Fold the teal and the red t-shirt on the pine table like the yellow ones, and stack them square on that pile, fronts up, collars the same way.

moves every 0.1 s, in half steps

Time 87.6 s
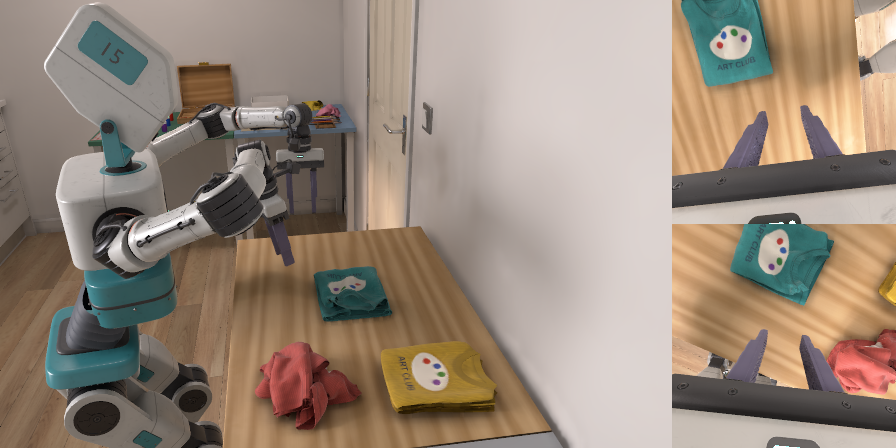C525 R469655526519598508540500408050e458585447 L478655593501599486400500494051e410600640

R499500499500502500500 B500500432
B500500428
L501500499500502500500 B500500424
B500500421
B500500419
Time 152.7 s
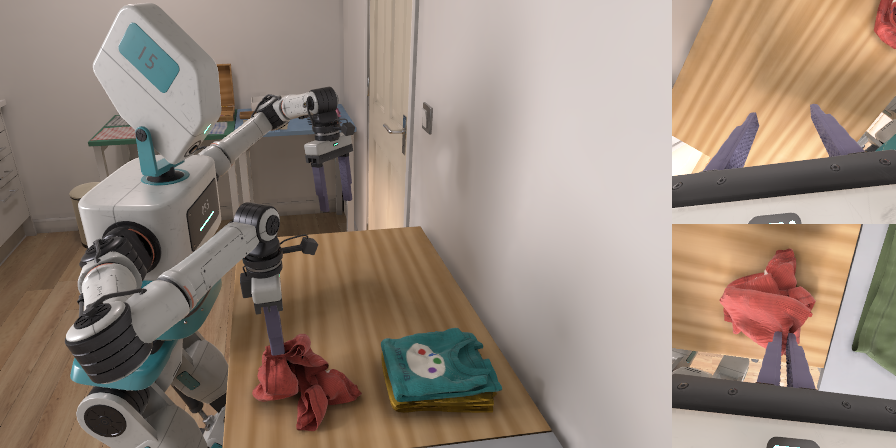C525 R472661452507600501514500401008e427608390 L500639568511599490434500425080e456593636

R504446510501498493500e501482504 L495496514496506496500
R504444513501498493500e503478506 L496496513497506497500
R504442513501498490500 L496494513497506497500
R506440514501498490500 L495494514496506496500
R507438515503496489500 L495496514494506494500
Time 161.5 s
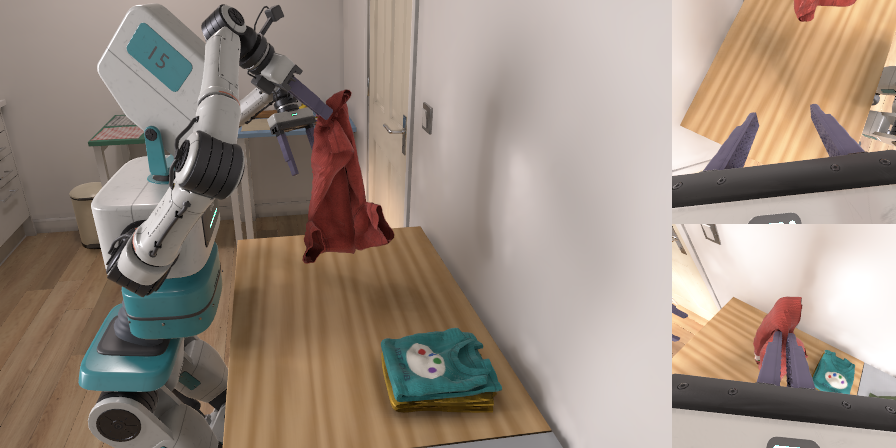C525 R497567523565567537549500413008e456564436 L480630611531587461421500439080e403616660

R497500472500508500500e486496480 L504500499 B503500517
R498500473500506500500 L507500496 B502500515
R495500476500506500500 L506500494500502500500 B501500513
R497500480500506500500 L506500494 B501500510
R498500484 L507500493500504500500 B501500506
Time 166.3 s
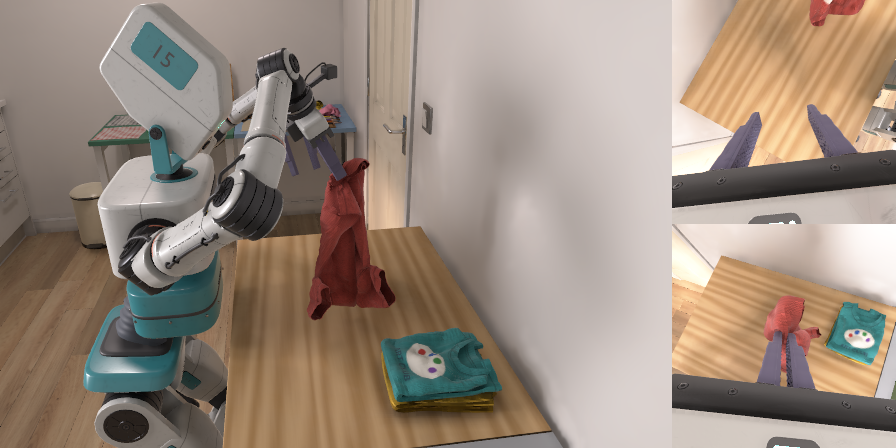C525 R503599515539586532536518409008e469578429 L479633617529590468427500432071e401614661

R496554524506502514500 L499506507503496503497
R495556534507502515500e516518504 L497506509
R494558541509502514500 L499504507503498503500
R492558548510502513500 L499504507503498503500
R492560551509502514500 L499504507503496503497
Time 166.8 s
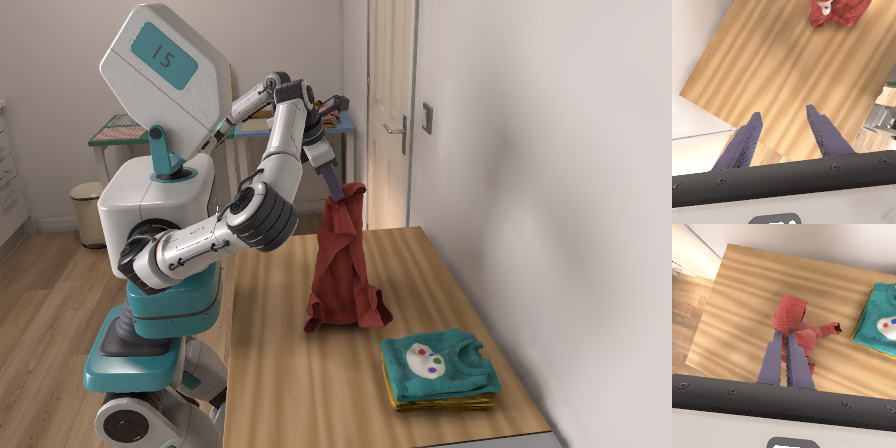C525 R501615526528588538531529410008e474583430 L478634619528592471429500430065e401614661

R494562552509502514500 L499506507503496503500
R492562554509502514500 L497506506503496503500
R491564555509502514500 L497506506503496503500
R491568558509500514500 L497506509503498503496
R491570564512500514500 L497506509503498503500
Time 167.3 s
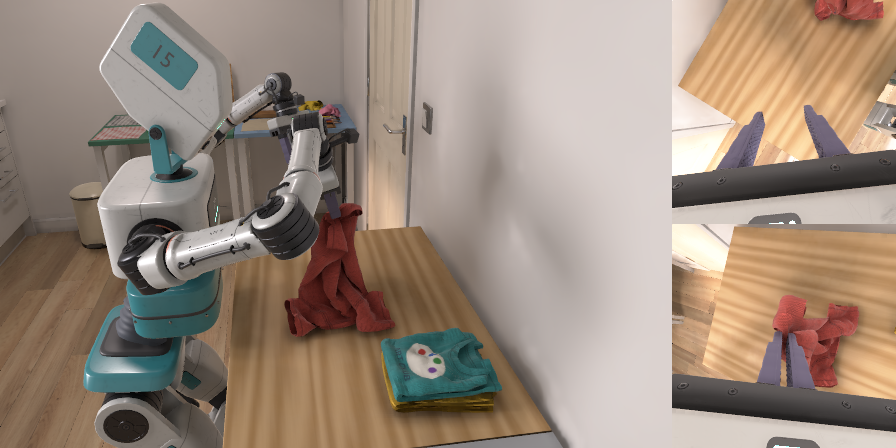C525 R499633541516588544525540412008e481591437 L478636621526593475431500428061e401614661

R491572569510502515500 L499504507503496503500
R490572571509502514500 L497504506503496503500
R490570571509502514500e522530546 L499504507503496503497
R490568571509502511500 L499506507
R491566572509500511500 L497506506503498503500
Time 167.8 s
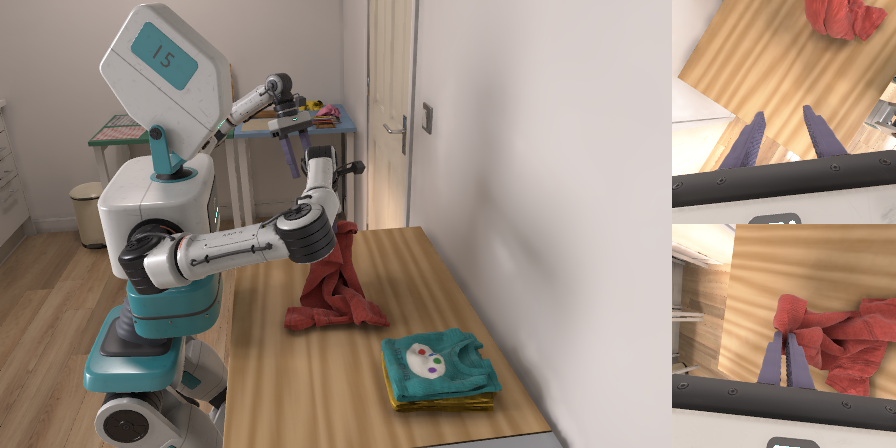C525 R497653561506586551518549415008e488600450 L477637623525594478433500425058e401614661

R491562569507500510500 L497504506503498503500
R493558565507500510500 L499504507503496503497
R491554561507500507500 L499504507
R492552560507500507500 L499504504501498501500
R494548558506500506500 L499504504503498503500
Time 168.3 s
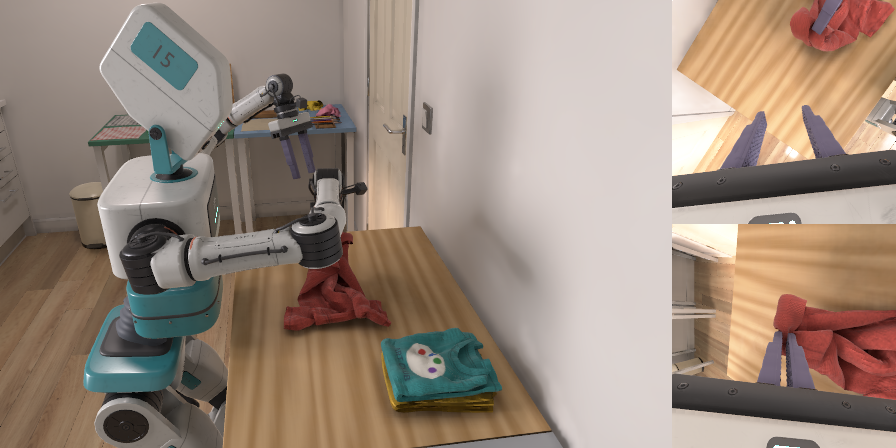C525 R495668578498583556514556418008e492611464 L477638624524595480435500424055e401614661

R492544557506500506500 L499504507501496504500
R492542554506502506500 L499504507
R492542551504502504500 L499504504501498501497
R494538550504500504500 L499504504503498503500
R494536547504500504500 L499504504503498503496
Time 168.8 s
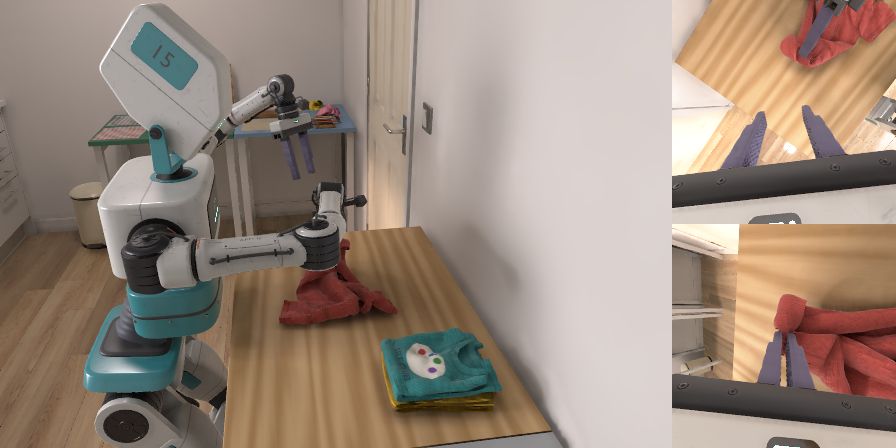C525 R493680593494581559511559420008e491620477 L476639626521596483437500422051e402614661

R494534544504500504500 L499502504501498501500
R495530543 L499502504501498501500
R495526540504500501500 L499502504501498501500
R495524537 L500504503
R498514523501502501500
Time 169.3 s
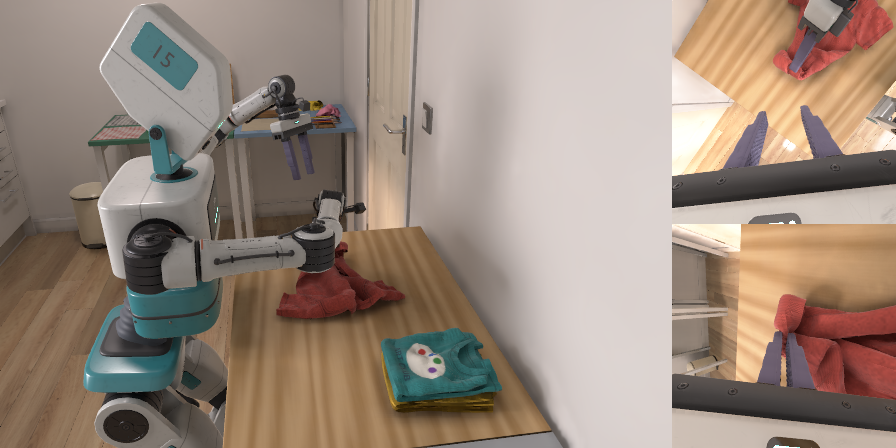C525 R491687603492579561510561422008e489627487 L476640627521597484438500421051e402614661

R499504507
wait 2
R500500500
R500500500500500500510
R500500500500500500503
R500500503500500500513
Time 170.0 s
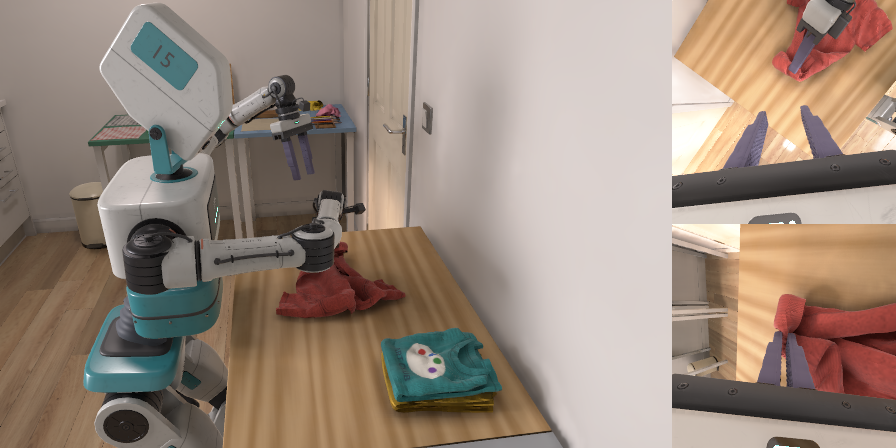C525 R492688603492579561510561422009e488627488 L476640627521597484438500421051e402614661

L499500501
R499500504500500500510
R499500507
R499500507
R500500508
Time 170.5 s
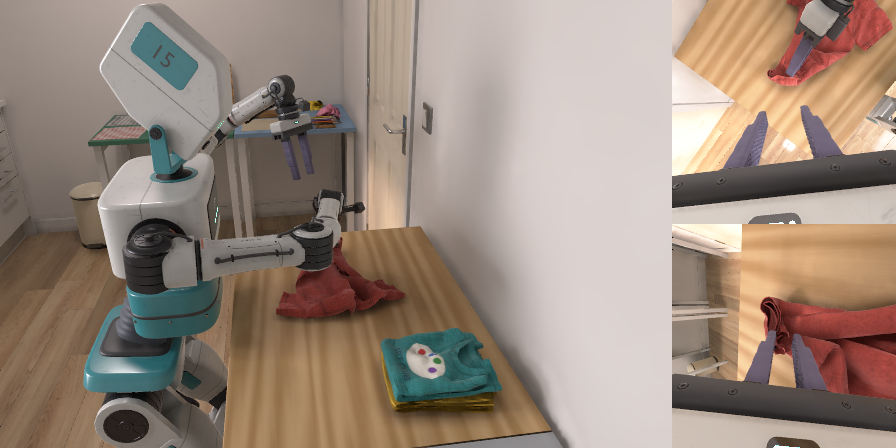C525 R491688605492579561510561422025e488627489 L476640627521597484438500421051e402614661

R500500511503500500500
R496500518506500500500
R495500528507500501500
R495500534510500501500
R495500540510500501500
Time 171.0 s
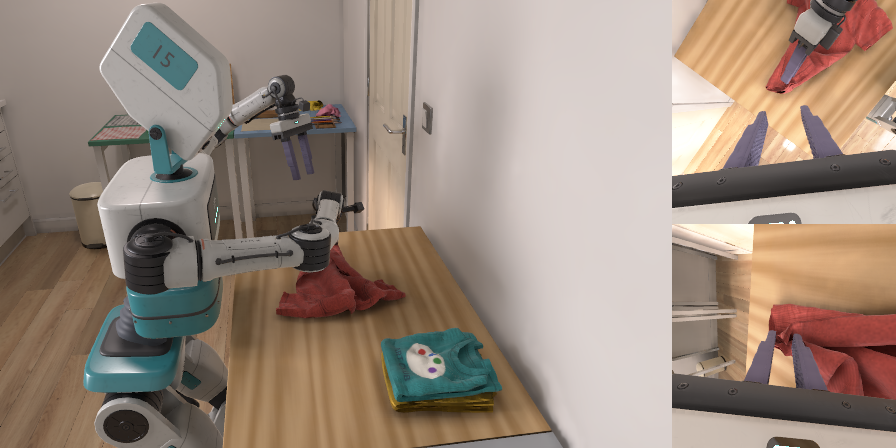C525 R490688612492575566509566426025e486630493 L476640627521597484438500421051e402614661

R495500543513500501500
R494500541513500501500 L500498500
R495500537513500501500
R496500533510500501500
R498498523507500501500
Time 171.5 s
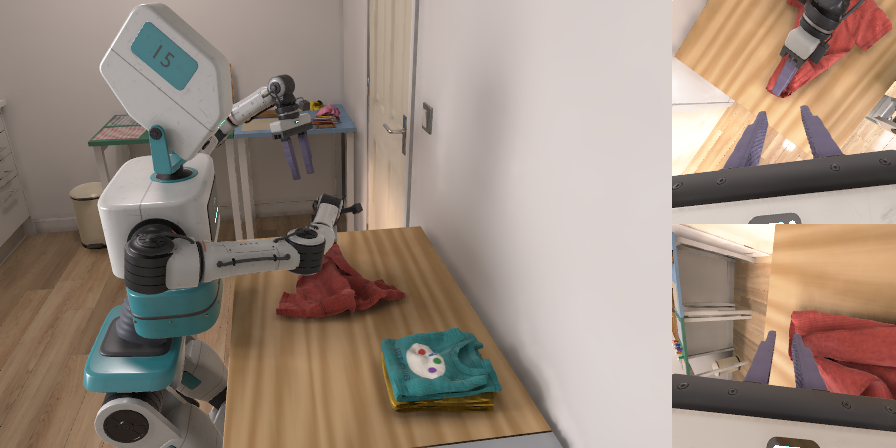C525 R489688622490568573509573433025e483635499 L476640627521597484438500421051e402614661

R499496513
R497480500500500497500
R498456487497500497503
R498434476494500497500
R497422469491500497505 L500500500501498501500
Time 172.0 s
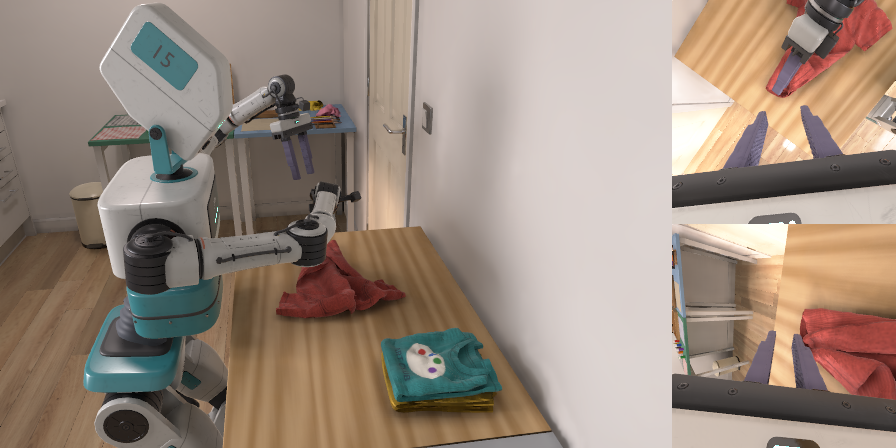C525 R489677619492569572510572431031e485629497 L476640627521597484439500421051e402614661

R497424466490500496500
R497438463489500495500 L500500500500500500500
R495456462489500495500 L501502499
R495470462490500496500 L503502497500498500497
R498480462491500497500 L507504496501496501500
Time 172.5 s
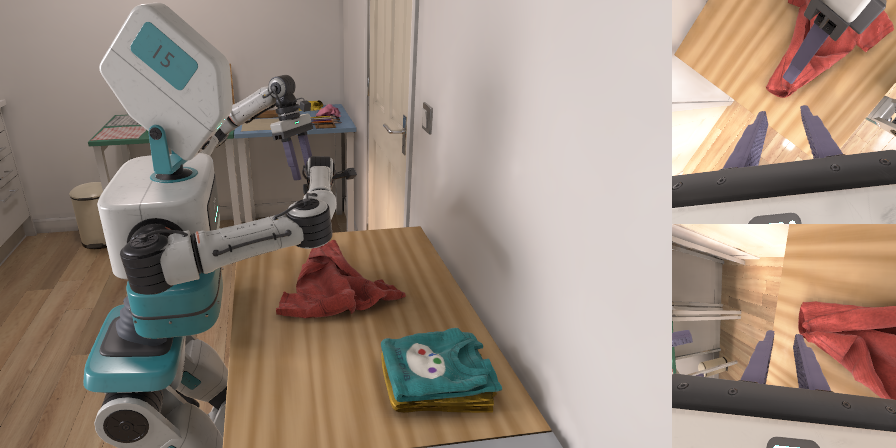C525 R487663609496576564513564425030e487615491 L476640626520597485440500420051e403614661

R498484462490500496503 L510508496500494503500
R496486458489500497500 L514510494500490503500
R496484455489500497500 L515510493501490501500
R498486453487500496500 L515510490503488503500
R496486452487502496500 L513512490503488503497
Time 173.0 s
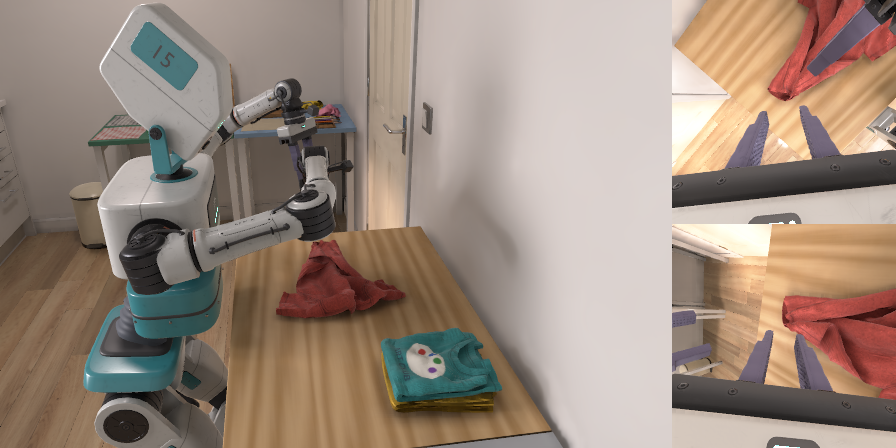C525 R486659597499583556514556418033e488608485 L480643624519597488448500415045e406612660

R495488451487502496500 L511514489503488503500
R498488448487500496500 L507514487503486503500
R498490445487500496500 L504512487501486504500
R496490443487500496500 L503512486500486503500
R498490442486502497500 L504512484500484503500
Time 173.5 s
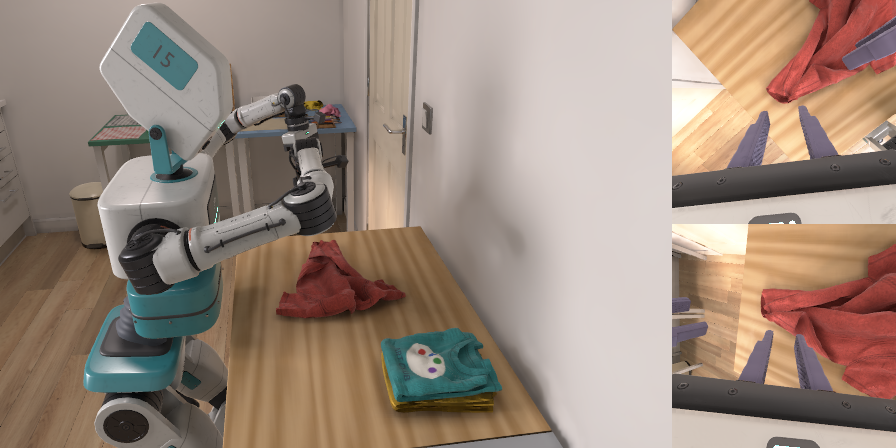C525 R485656582503589546516545412033e489600477 L482647621517598492459500409045e410611660

R496492441486502497500 L503512483501482504497
R496492438484500496500 L501514482501482504500
R498492436484500496500 L501514482503482503500
R498494434484502496500 L503516480501480504500
R497494431484502496503e491472466 L501516476500478503500e515488496
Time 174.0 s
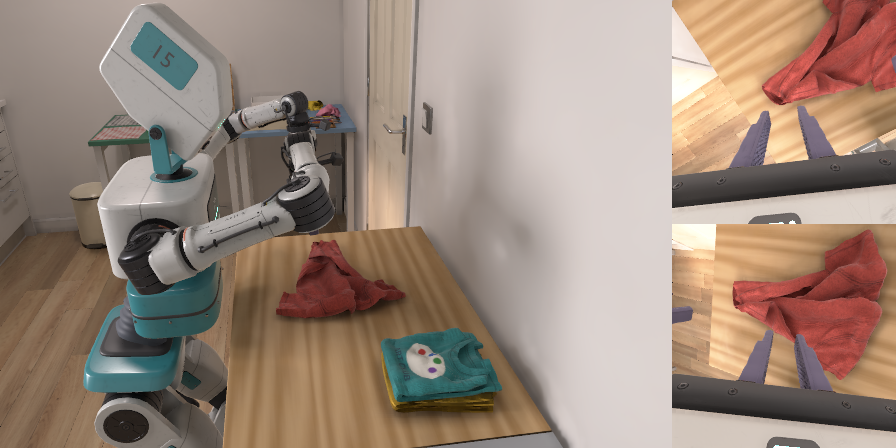C525 R484654565507594534515532407033e488594468 L482651615514599497477500403042e414610659

R497496428484502496500 L500516475500476503500
R496496427484502496500 L498516476501476504500
R497498425482502496500 L500518475500476506500
R497498422482502496500 L500518475500474506497
R496498421482502496500 L497518472499472504500
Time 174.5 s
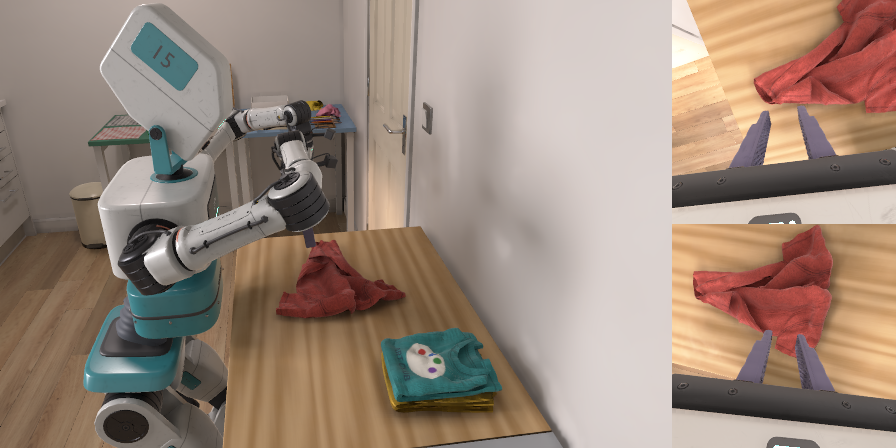C525 R483653544511598519515517403036e485589458 L482655609511599500501500400042e420607657

R497498419482502496500 L495518470499472504500
R498500439486502497500 L497514477499480504500
R498500473 L500506492500490503500
R499500496497500500500
hold
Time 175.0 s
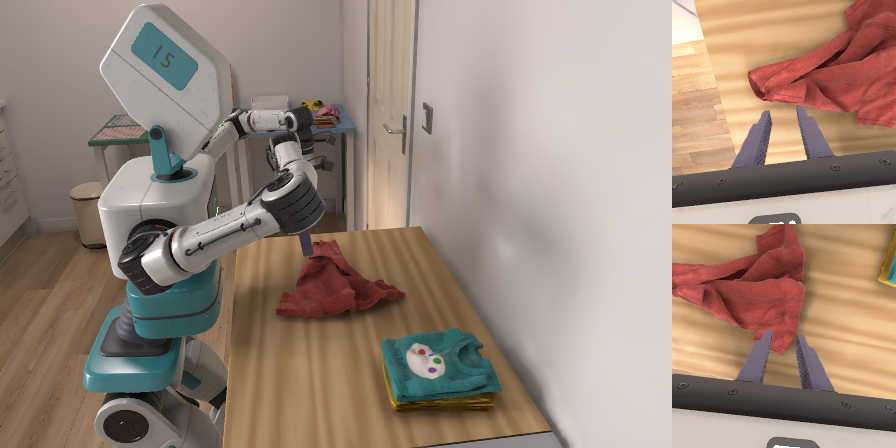C525 R483653534513599511514509401036e483587452 L481658605508600501513500401039e424606656

hold
hold
R496512501499486499500 L500506497500502500500
R490524504499472499500 L500514494501504501503
R487528504499468499500 L501518493501504501500
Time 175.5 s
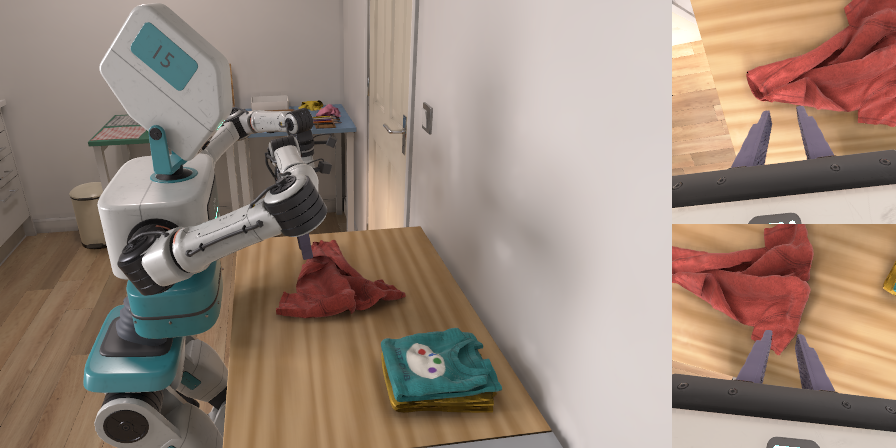C525 R481656535512599512527508404036e484588453 L481659604508600502511501401039e424607655

R487526504499468499500 L503518494501504501504
R486528503499468499500 L501520493500504503500
R486528503499468499500 L503522491500506503500
R489528503500468497500 L503522491501506501500
R487526504500468497500 L501524490501506501503
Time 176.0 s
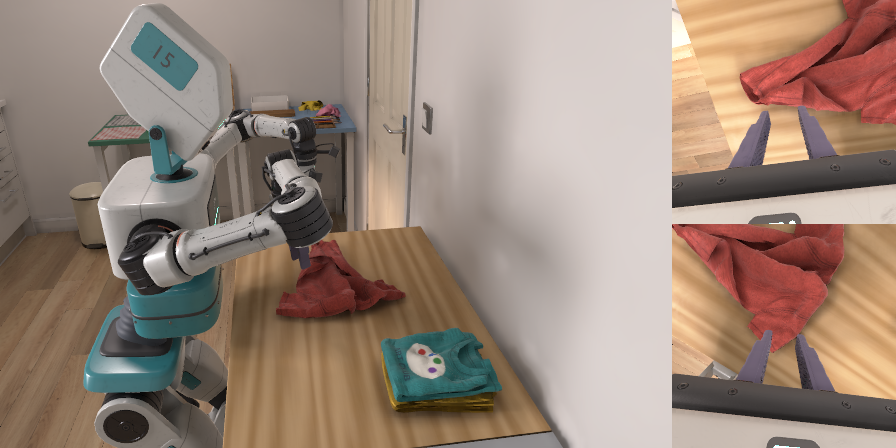C525 R478663536510598514555506416036e487594453 L482665602506600502507502400046e427608655

R487526504500468497500 L501526490501506501500
R487526504500468497500 L501526490503506503500
R489528503500468497500 L503526491503506503500e513498496
R487528502499468499500 L504526490501506501503e513500496
R487526504499468499500 L503526491500506503500e514504494
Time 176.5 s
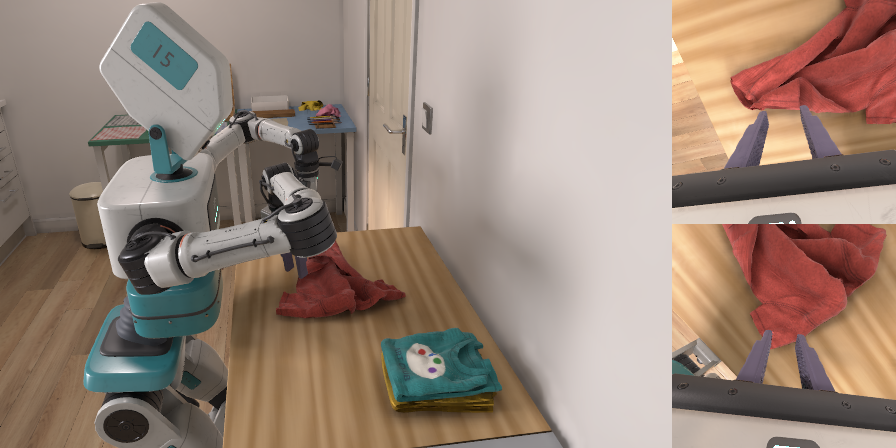C525 R474671537508598516578504437036e489599453 L482672599504600504501504400049e430608654

R486526506500468497500 L501526490500506503500e514506494
R487526504500470497500 L503524491501506501500e515506493
R487526502500470497500 L501524490501506501503e515504493
R489528503501468499500 L501524490501506501500
R486528503501468499500 L503522491501504501500
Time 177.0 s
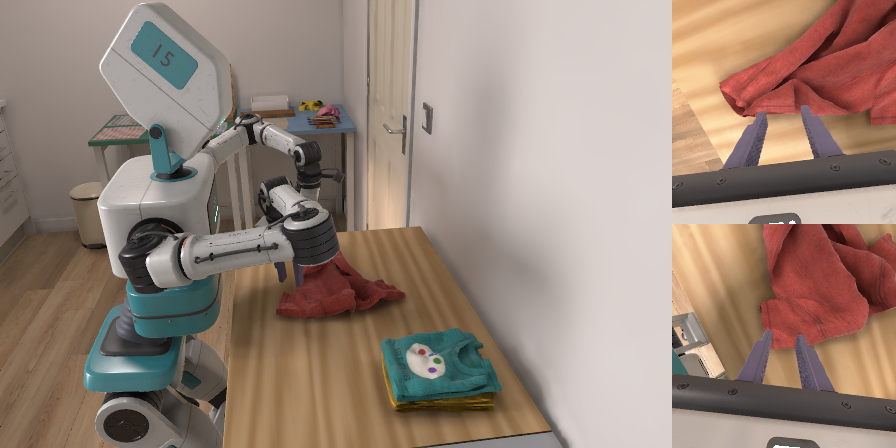C525 R471678538505598518593502463036e490604454 L483679597502600505495505400052e434610652

R487526504503468497500 L501520493501504501500
R487526504501468499500 L500518494501504501500
R489526503501468499500 L503516494501504501500
R489524503501470499500 L503514494501504501500
R493516502501482499500 L500508497
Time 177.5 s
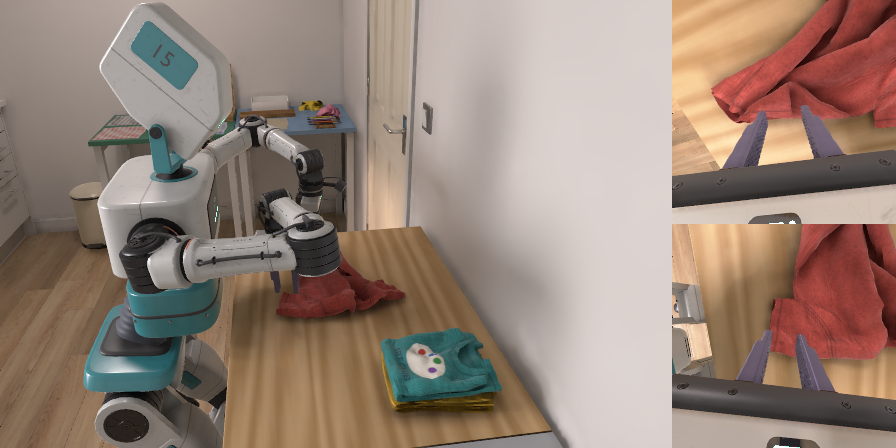C525 R468685539501598521600501491036e491609454 L483684595501600507491507401052e437611650

hold
L500500500
hold
L500502500
L500508500
L499516501
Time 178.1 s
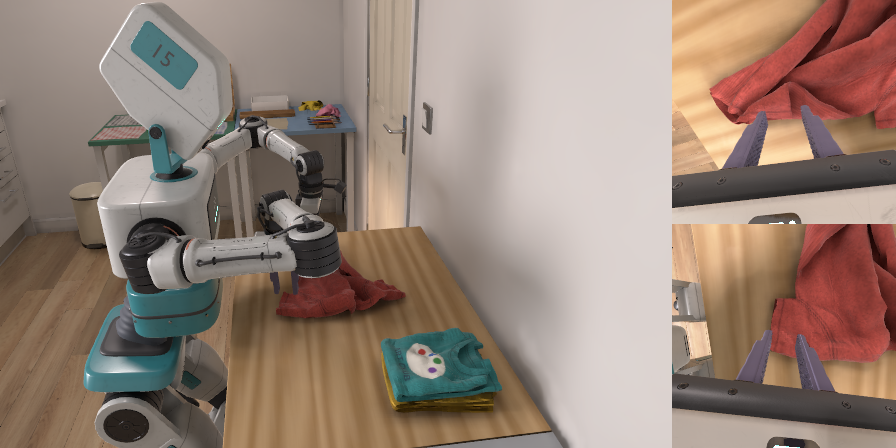C525 R467685539501598521600501492036e491610454 L483685595501600507491507401052e438612650

L500520503
L500522503503500500500
L500524503
L500524503
L500522503
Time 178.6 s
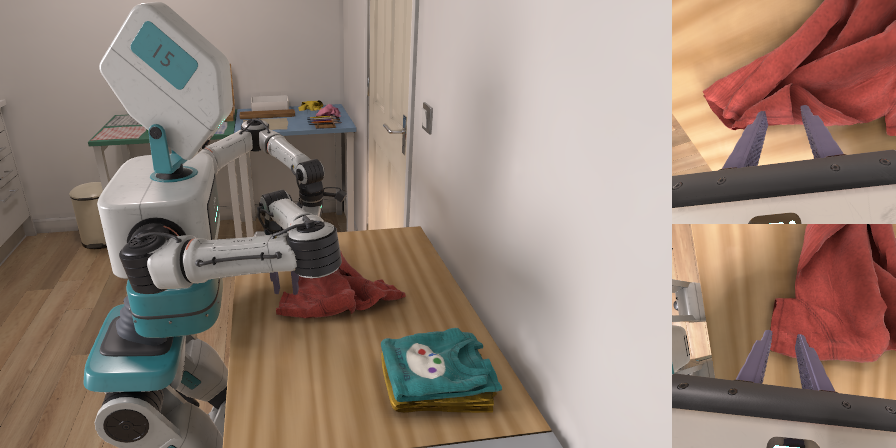C525 R468685539501598521600500491036e491610454 L483691596500600508491508401052e438614650

L500518503501500499500
L499510501
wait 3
L500500500500500500495
hold
hold
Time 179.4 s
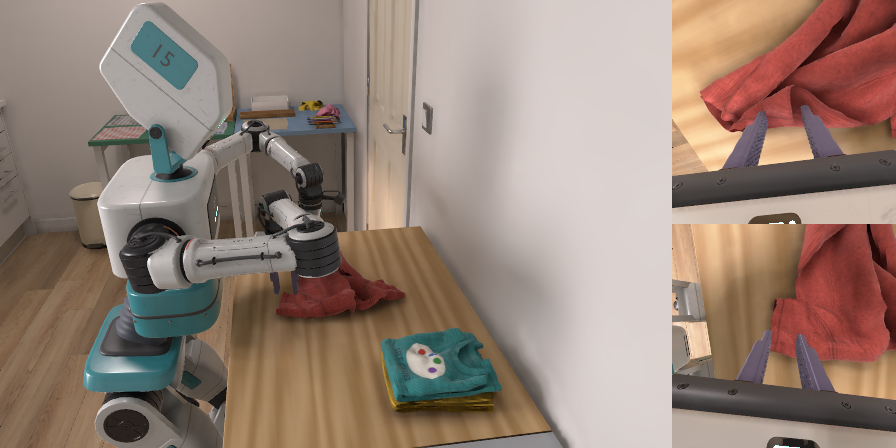C525 R468685539501598521600501491036e491610454 L483693596501600509492509401052e438615650

hold
hold
hold
L501500501500500500495
hold
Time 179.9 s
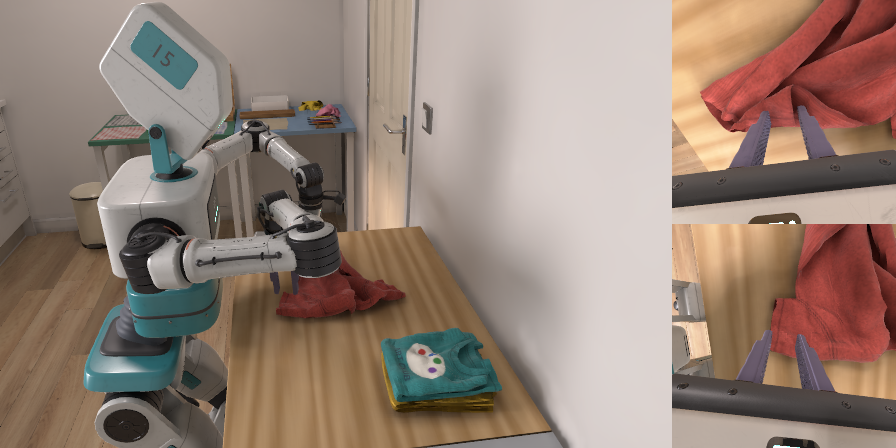C525 R468685539501598521600501491036e491610454 L483693596501600509492509401042e438615650

L500500500
hold
L500500500500500500496
hold
L500500500500500500497
L500500500500500500490
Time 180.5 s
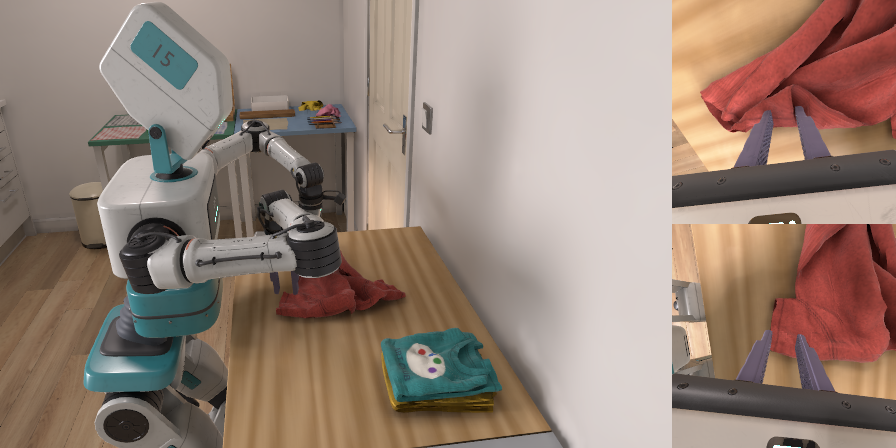C525 R468685539501598521600501491036e491610454 L483693596501600509492509401035e438615650

L500500500500500500497
L500500500500500500505
hold
hold
hold
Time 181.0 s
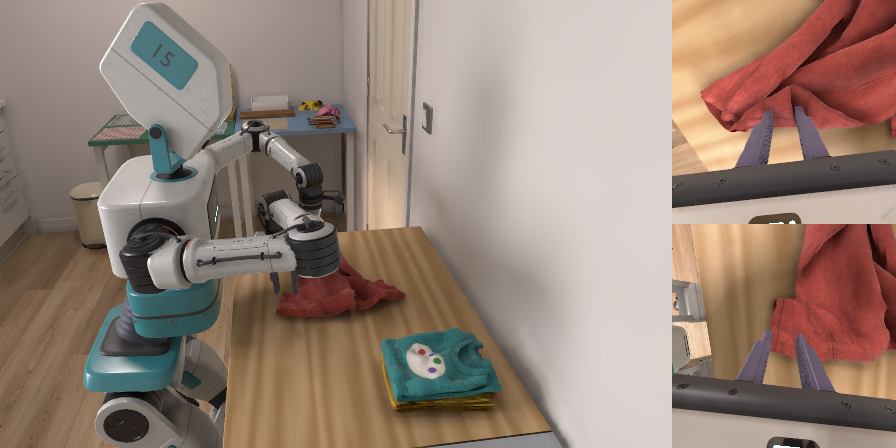C525 R468685539501598521600501491036e491610454 L483693596501600509492509401033e438615650

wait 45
L500500500500500500495
hold
hold
L499500501
hold
L500500500
L500500500500500500495
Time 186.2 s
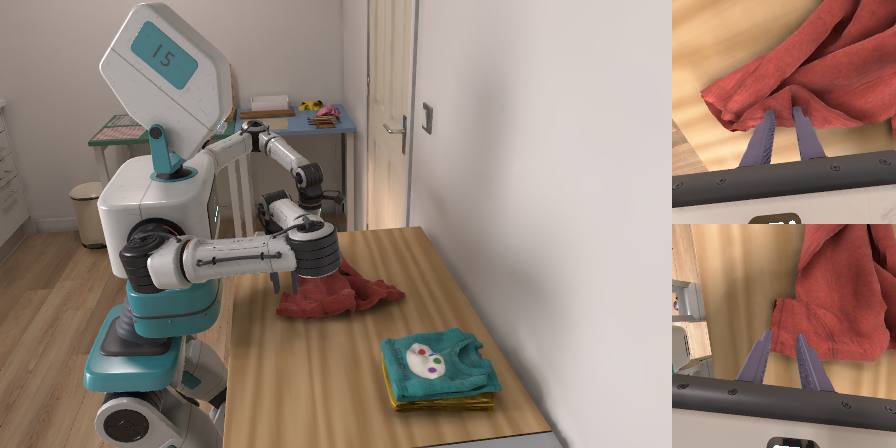C525 R468685539501598521600501491036e491610454 L483693597501600509492509401028e438615651

hold
hold
hold
L500500500500500500496
hold
L500500500500500500497
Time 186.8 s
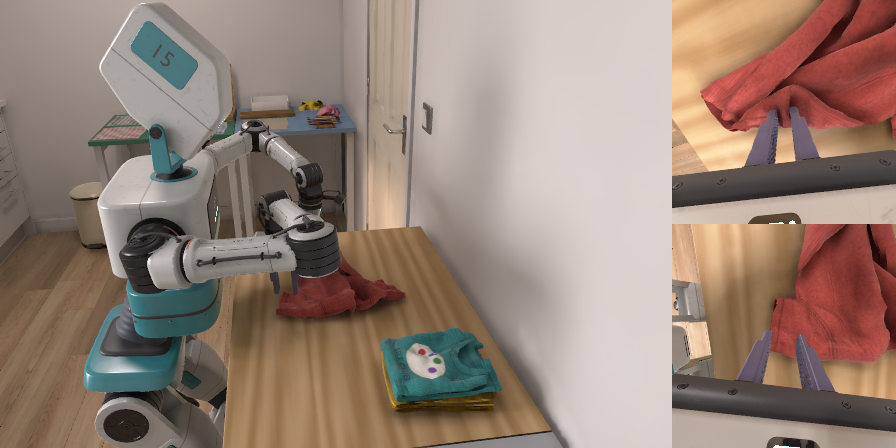C525 R468685539501598521600501491036e491610454 L483693597501600509492509401019e438615651

hold
L500500500500500500497
hold
hold
hold
L501500501500500500493
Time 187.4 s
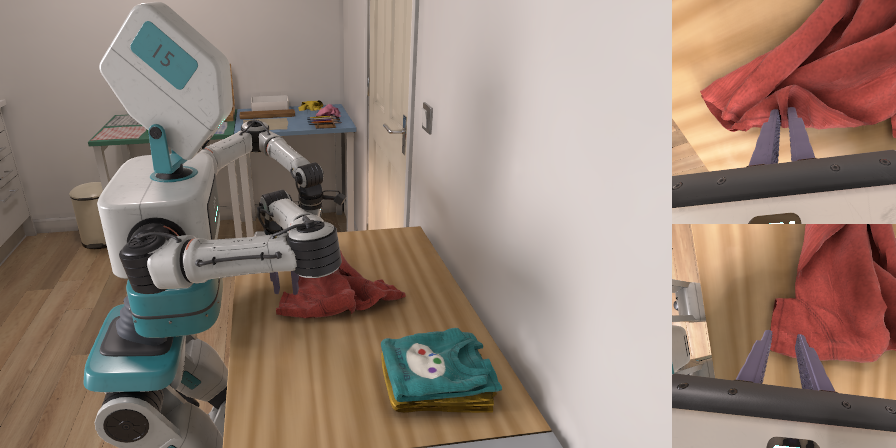C525 R468685539501598521600501491036e491610454 L483693597501600509492509401013e438615651

L501500501500500500493
L500500500500500500495
hold
hold
hold
hold
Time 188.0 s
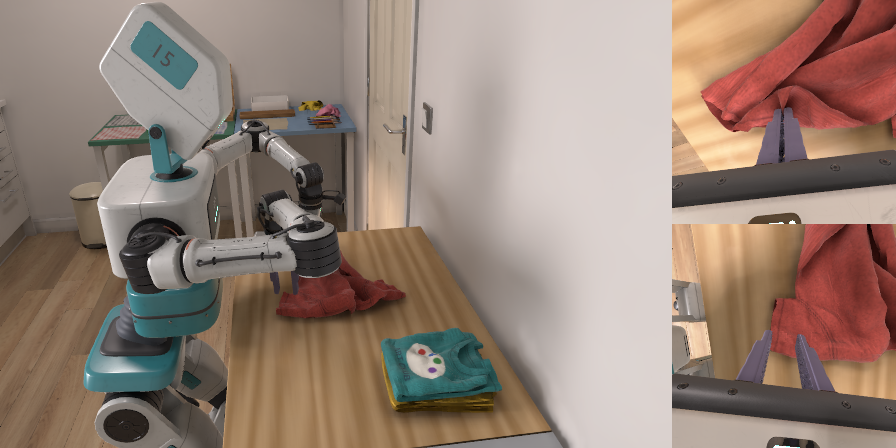C525 R468685539501598521600501491036e491610454 L483693597501600509492509401003e438615651

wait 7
L496492501499502501500
L494484503497504500500
L492478506497506500500
L489474506496508501500
L489472506494508503500
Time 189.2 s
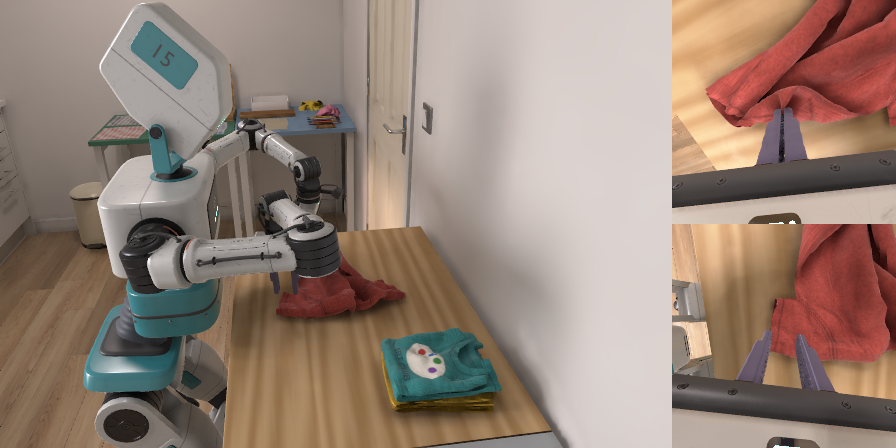C525 R468685539501598521600501491036e491610454 L481689598501600506487506401003e434614652

L490472504493508502500
L490474504494508500500
L489474506496508501500
L490476504496508501500
L494482503496506501500
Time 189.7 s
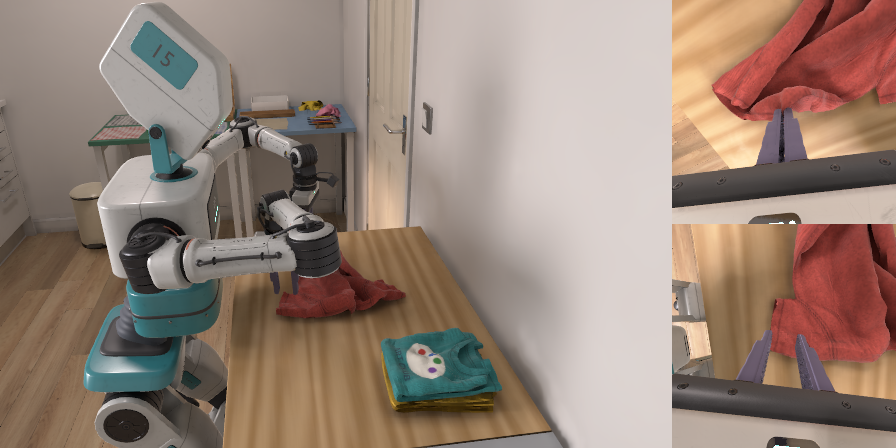C525 R468685539501598521600501491036e491610454 L479681599500600501479501402003e429613655

L496490501
hold
hold
hold
hold
R499506501499500499500e500494506 L496500504500510500500e493494502
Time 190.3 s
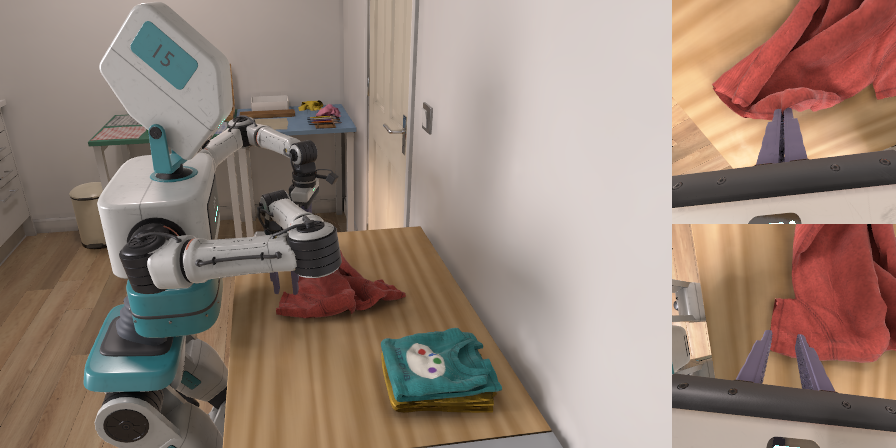C525 R467685539501598521600500491036e491610454 L478680599500600500478500403003e428613655

R500512503 L493500510500522500500
R500514503 L490500513500528500500
R500516503 L487500513500530500500
R500520503497500500500 L488500516500534500500
R501522504 L488500516500536500500
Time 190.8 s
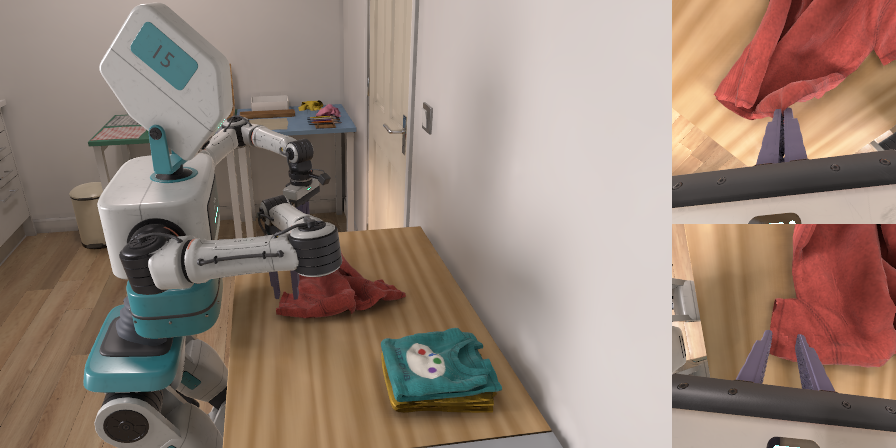C525 R467690540502598519600500492036e492611457 L475680603500600500451500413003e423613657

R501520504 L486502517500538500500
R500520503 L486502517500538500500
R500520503497500500500 L488500516500534500500
R500518503 L489500514501532501500
R500516503 L490500513501528501500
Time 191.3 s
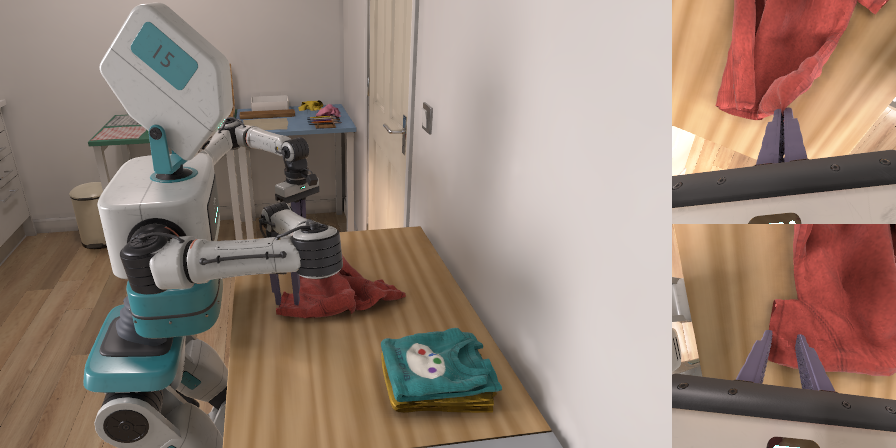C525 R468695541502598517600500492036e492614460 L472680607500600500426500433003e418615659

R501514501 L490500510500524500500
R500508500 L494500506500514500500
hold
R500500500500500500497
hold
hold
